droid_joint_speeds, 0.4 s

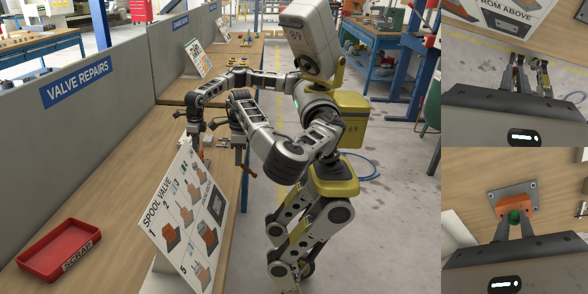R joints 93 16 -97 77 -86 85 -116, 502 -47 116, 1 0 -100, -6 -100 0, 22. L joints 104 63 -85 132 106 -99 70, 313 217 216, 0 0 -100, 0 -100 0, 11. Torso joints 403. Base. Camera 287 1079 742, 9 -87 -48, -100 -9 -1

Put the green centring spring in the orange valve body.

[-0.02, 0.00, -0.01, -0.01, -0.02, -0.02, 0.00, 0.93, 0.00, 0.00, 0.00, 0.00, 0.00, 0.00, 0.00, 1.00, 0.000, 0.000, 0.000, 0.000]
